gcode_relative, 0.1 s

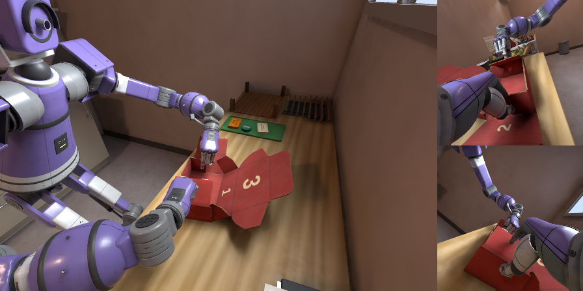R 518 -98 914, 1 50 -87, 1 87 50, 33, tips 15 13 124, 15 79 125, 6 43 74, -10 40 66. L 510 107 856, -16 -28 -94, -30 93 -23, 0, tips 13 -42 123, 16 -53 126, 6 -45 63, -10 -44 55. Base. Camera 691 -450 1372, -16 79 -59, 98 19 -2

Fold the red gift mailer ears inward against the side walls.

T1 G91 G1 X0.4 Y0.7 Z-4.7 A-0.6 B-0.2 C0.0 S14.0
T1 M100 (thumb) 0.0 8.2 -1.0
T1 M100 (index) 0.0 -8.4 -1.0
T1 M100 (middle) 1.0 0.0 -2.0
T1 M100 (ring) 0.0 0.0 -2.0
